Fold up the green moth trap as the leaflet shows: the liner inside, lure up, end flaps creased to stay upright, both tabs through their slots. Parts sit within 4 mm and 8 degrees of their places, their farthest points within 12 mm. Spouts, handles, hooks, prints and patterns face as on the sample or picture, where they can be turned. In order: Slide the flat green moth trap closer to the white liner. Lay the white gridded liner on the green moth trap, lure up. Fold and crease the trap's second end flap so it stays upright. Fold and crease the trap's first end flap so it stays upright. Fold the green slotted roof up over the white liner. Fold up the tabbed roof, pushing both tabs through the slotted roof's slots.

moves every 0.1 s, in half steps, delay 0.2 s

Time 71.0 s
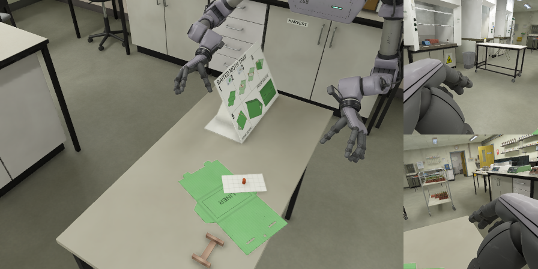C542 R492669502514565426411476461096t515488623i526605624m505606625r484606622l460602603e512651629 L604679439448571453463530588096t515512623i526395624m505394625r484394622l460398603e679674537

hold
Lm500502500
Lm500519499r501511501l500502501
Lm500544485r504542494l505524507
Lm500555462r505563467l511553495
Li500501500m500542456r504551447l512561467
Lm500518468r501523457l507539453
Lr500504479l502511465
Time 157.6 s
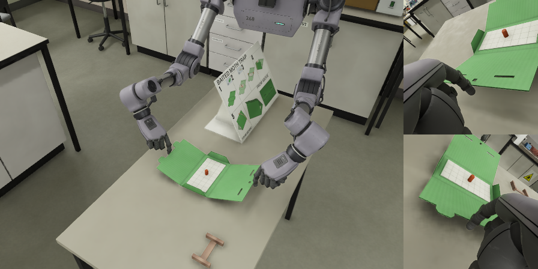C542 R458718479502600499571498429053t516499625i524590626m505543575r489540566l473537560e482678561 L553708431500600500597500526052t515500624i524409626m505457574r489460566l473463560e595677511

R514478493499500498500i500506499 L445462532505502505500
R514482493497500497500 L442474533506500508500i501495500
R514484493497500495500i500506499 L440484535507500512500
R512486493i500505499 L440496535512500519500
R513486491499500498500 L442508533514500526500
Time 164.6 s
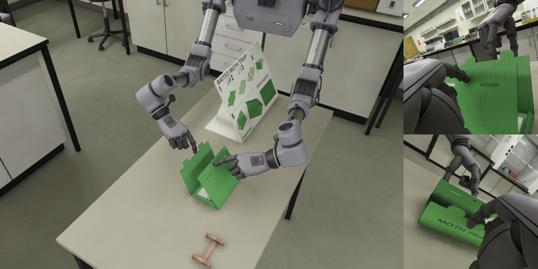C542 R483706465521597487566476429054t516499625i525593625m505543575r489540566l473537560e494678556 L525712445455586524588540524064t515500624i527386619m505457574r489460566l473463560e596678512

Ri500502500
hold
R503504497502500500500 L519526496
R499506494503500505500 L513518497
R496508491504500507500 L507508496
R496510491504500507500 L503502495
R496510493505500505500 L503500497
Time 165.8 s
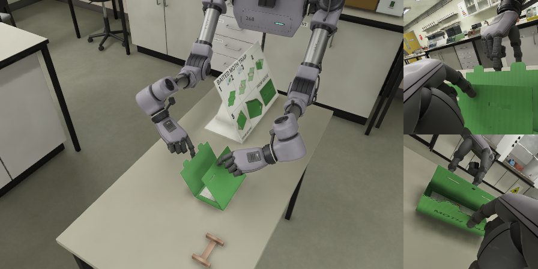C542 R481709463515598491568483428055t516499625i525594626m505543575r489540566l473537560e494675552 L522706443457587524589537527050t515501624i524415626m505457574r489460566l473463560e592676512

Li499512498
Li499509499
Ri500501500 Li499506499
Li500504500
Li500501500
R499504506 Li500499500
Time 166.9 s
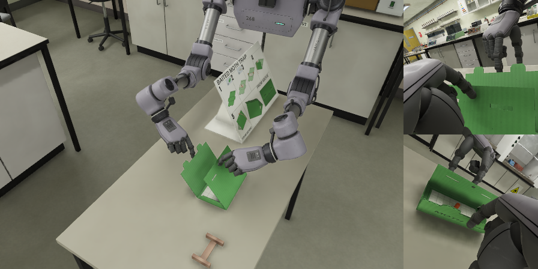C542 R481709463515598491568483428054t516499625i525593626m505543575r489540566l473537560e493675553 L523706443458588524590535528050t515501624i524415626m505457574r489460566l473463560e591676512

L498508501501500496500i501492500
Ri500501499 L498508501i501492499
Li501493499
Ri500502499 Li501495499
hold
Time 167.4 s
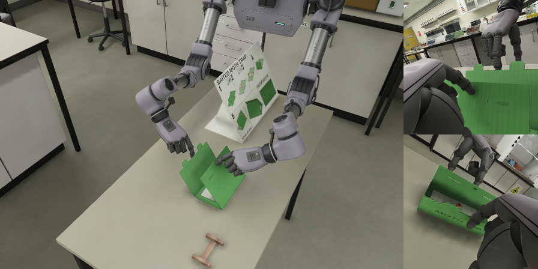C542 R480709463515598491568483428054t516499625i525593626m505543575r489540566l473537560e493675553 L523706443459588524590534528053t515501624i525408626m505457574r489460566l473463560e591676512

hold
hold
hold
R498504501 L505498497497500495500
R495510503 L510492492494498490500i500498500
R493514504501498502500 L515482489493498486500
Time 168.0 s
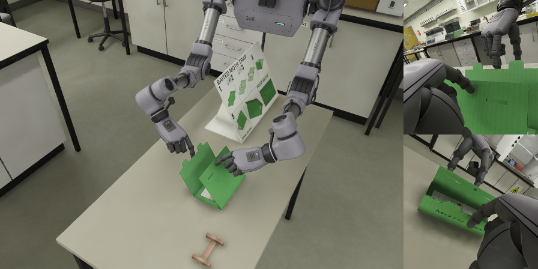C542 R480709463515598491568483428055t516499625i525594625m505543575r489540566l473537560e493675553 L523707444460588524590534528054t515500624i525406625m505457574r489460566l473463560e591676512

R493514504 L520476486492500484500
R493510504 L527472484488500481500i500500501
R491510504 L529472482487500478500i500501500
R490510506501500502500 L531474483487500476500
R490508506i500500501 L529476480487500478500i500501500
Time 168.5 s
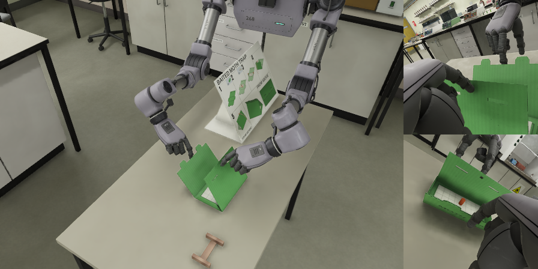C542 R478712465514599491568484429055t516499625i525594625m505543575r489540566l473537560e492676553 L529701439474595515594522526055t515500624i525405626m505457574r489460566l473463560e589674511

R495504503501500502500 L529480482487500478500i500501500
R498502501i500499500 L526484486488500481500
L519490488491502485500
L515494489495502488500
L510496494498500493500
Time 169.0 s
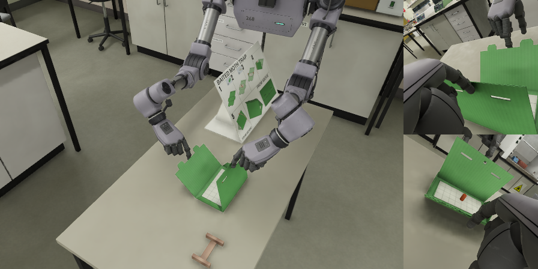C542 R477713465513599493569486429054t516499625i525593626m505543575r489540566l473537560e492676553 L536696435490599506597508525054t515500624i525407626m505457574r489460566l473463560e588672510

hold
hold
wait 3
R500498498
R499498496
hold
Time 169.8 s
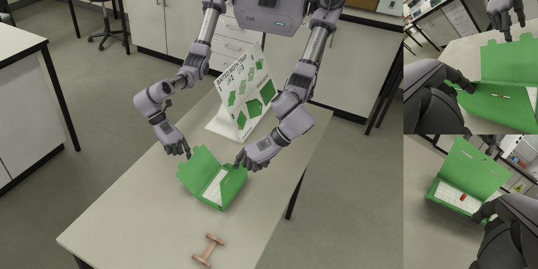C542 R477713465513599493569486429054t516499625i525593626m505543575r489540566l473537560e492676553 L538696434494600504597505524054t515500624i525407626m505457574r489460566l473463560e587671509

hold
Ri500501500
hold
L502504500
L504510501501500502500
L506520501502500507500
L506526501505500512500
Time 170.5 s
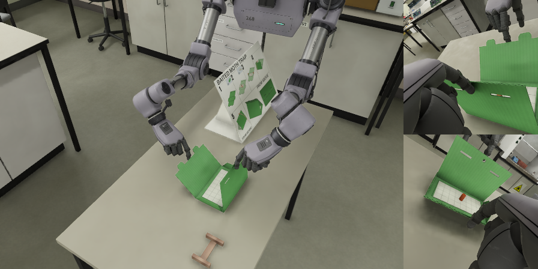C542 R477713465513599492569486429054t516499625i525593626m505543575r489540566l473537560e491675553 L538696434494600504597505524054t515500624i525407626m505457574r489460566l473463560e587671509

L504524501507500512500
hold
hold
hold
hold
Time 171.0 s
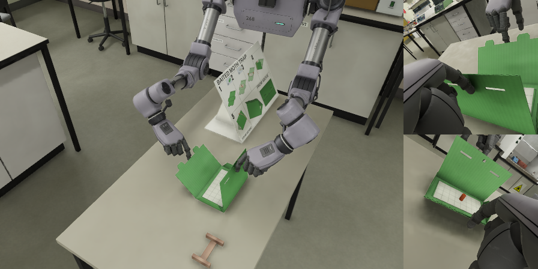C542 R477713465513599492569486429054t516499625i525593626m505543575r489540566l473537560e491675553 L539701435487599508596511524054t515500624i525407626m505457574r489460566l473463560e591673509

R500502498 L496518499507500512500
R503502495500498502500 L492534498513500524500
R508496492 L496544501516500527500
R515488491500498500500 L493540502514500526500
R517484490 L493538502513500522500
R522482487499498498500 L495534503512500519500
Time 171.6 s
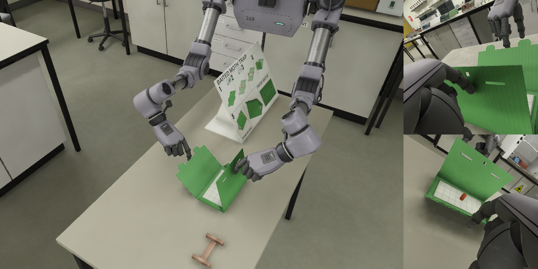C542 R478713464512599492569486429054t516499625i525593626m505543575r489540566l473537560e492674552 L537706435475595515594521525054t515500624i525407626m505457574r489460566l473463560e595674508

R527482482497498495500 L500530502509498515500
R529484480496500493500 L500528502506498510500i500499500
R531488481496500493500 L500520500
R531490483496498493500 L502514499
R529492482496498493500
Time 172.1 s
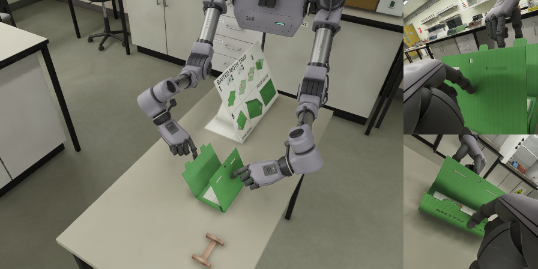C542 R484708460516598490569482430054t516499625i525593626m505543575r489540566l473537560e495673549 L536715436460588524590533529054t515500624i525406626m505457574r489460566l473463560e599673505

R524494485496500493500 L502506499
R512498493497500495500
R505500497
R500500500 L500500500i500501500
hold
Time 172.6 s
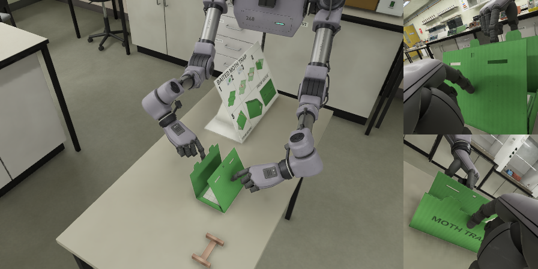C542 R490707456521597487569476432054t516499625i525593626m505543575r489540566l473537560e497672548 L536717435460588524590533529054t515500624i525406626m505457574r489460566l473463560e599672505

hold
R500502500500502500500i500502500 L505502497499502498500
R502502500 L508504494497502495500
R504502499 L508502492497502495500
R507500498 L505502495497502495500
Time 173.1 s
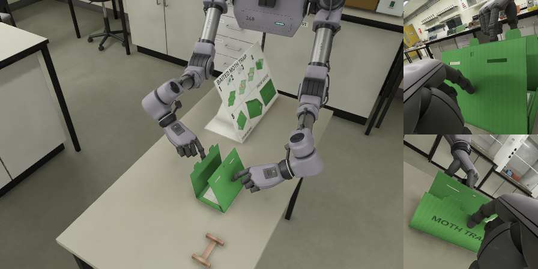C542 R490707456521597487568476431055t516499625i525594626m505543575r489540566l473537560e497672548 L537717435461589524590532528054t515500624i525407626m505457574r489460566l473463560e599672505

R512500495499500498500
R517498490497500495500 L502502500499500498500
R522500487496500493500 L500500500499500498500
R524502485492500490500i500500499 L500502500
R524510485493500488500
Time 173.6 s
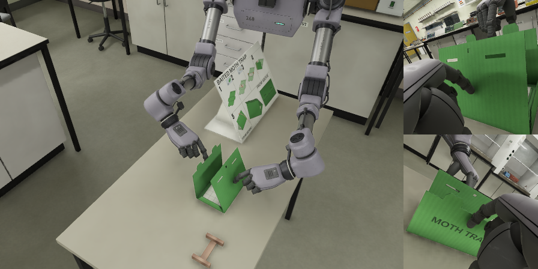C542 R493707455523596486568473431055t516499625i525594626m505543575r489540566l473537560e498672548 L538717434464590522592530526054t515500624i525407626m505457574r489460566l473463560e599671504

R522516487493500488500 Li500499499
R519518488493500488500
R513516491494500492500i500502500 L500500500500500498500
R507510496497500495500 Li500499500
hold
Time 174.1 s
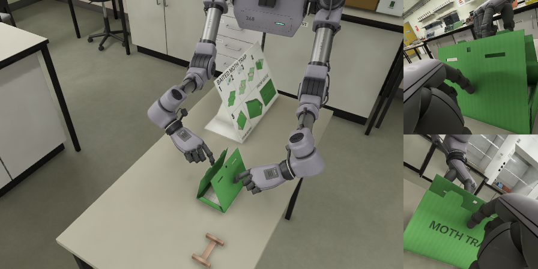C542 R499709451533592480564462434054t516499625i525593625m505543575r489540566l473537560e498672548 L538717434464591522592530526054t515500624i525407625m505457574r489460566l473463560e599671504

hold
hold
R505510497497498497500 Li500499501
R510518492494496492500i500501501
R510522492494498490500 L500502502498500500500
R508516494496500493500
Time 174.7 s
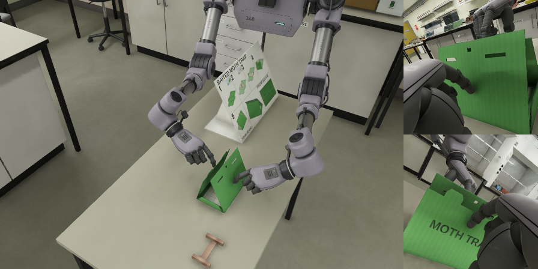C542 R500711450535591478564460435054t516499625i525593625m505543575r489540566l473537560e498672548 L538717434465591522592529526054t515500624i525407625m505457574r489460566l473463560e598671504

R504512499
R502506500498500500500
hold
Li500500499
Ri500500499
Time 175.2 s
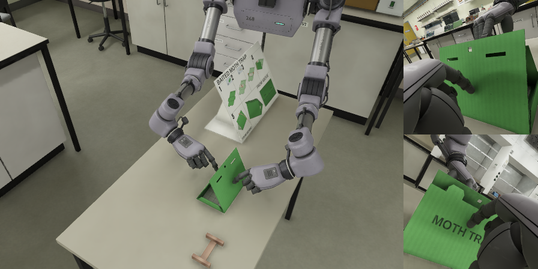C542 R501714449540588475562454437055t516499625i525594626m505543575r489540566l473537560e496671547 L538718434465591521592529526054t515500624i525406626m505457574r489460566l473463560e599672504

R505504497500500498500
R507508496499500498500i500500499 L500502500502500500500
R510508494
R510508494 L502502499500500500500
R509506496
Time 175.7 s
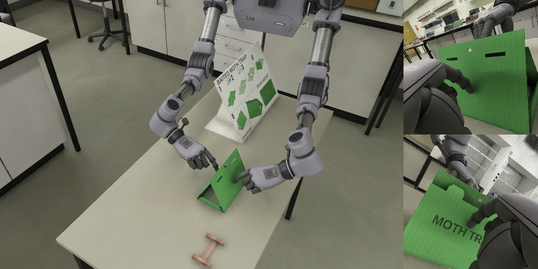C542 R502715449541588475562453437055t516499625i525594625m505543575r489540566l473537560e496670546 L538718434465591522592529526054t515500624i525407625m505457574r489460566l473463560e599671504

R507506496500500500500 L502502500
R507508496
R509508496i500500501 L500502502502500500500i500499501
R507508498 L500502502
hold
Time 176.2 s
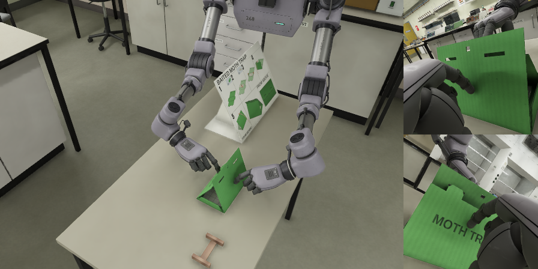C542 R504716447541587474562452438054t516499625i525593625m505543575r489540566l473537560e497669545 L538718433464591521592530527054t515500624i525407625m505457574r489460566l473463560e599671504

hold
Ri500501500
R502504500i500502500 Li500498499
R500502502 L497502503497502495500
R497498503 L495504505496500493500
R497494503i500502499 L493506504496500493500
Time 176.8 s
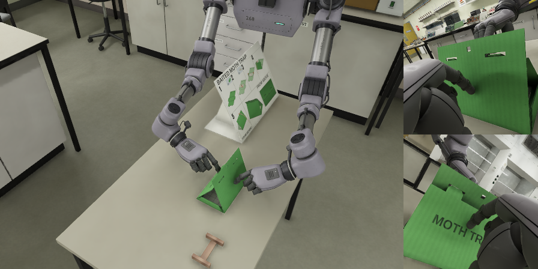C542 R504716447542587474562452438054t516499625i525593626m505543575r489540566l473537560e497669545 L539718433464591522592530527054t515500624i525407626m505457574r489460566l473463560e599671504

R497494503 L495508505496500493500i500498500
R500494500 L495506503496502493500
L497506503498500493500
R500496498 L497508503498500493500
hold
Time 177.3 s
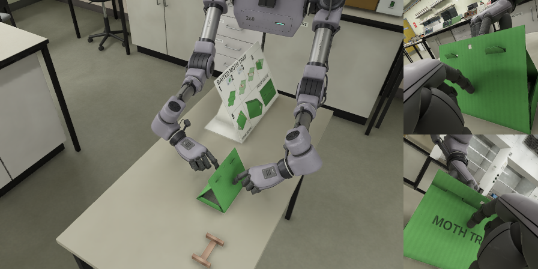C542 R504715448541587474562452437054t516499625i525593625m505543575r489540566l473537560e497670546 L538718434469593519593526526054t515500624i525406626m505457574r489460566l473463560e597672505

R502500500 Li500499500
hold
Li500499500
R500502502
Ri500502500 L497510505
hold
R502500500 L497512505
L496514507
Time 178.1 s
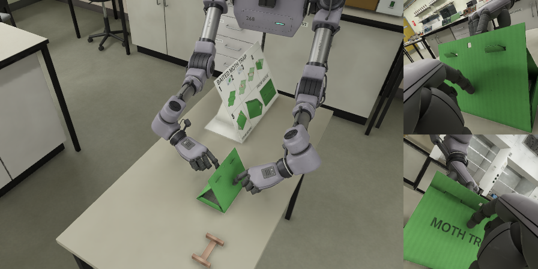C542 R504715447541587474562452437054t516499625i525593625m505543575r489540566l473537560e497670546 L538719434470594517593525525054t515500624i525407626m505457574r489460566l473463560e597673506

Ri500502500 L496514507
hold
hold
R499500504i500504500 L501506504
R497498505 L506500501i500497499
R492496508i500504500 L513494497
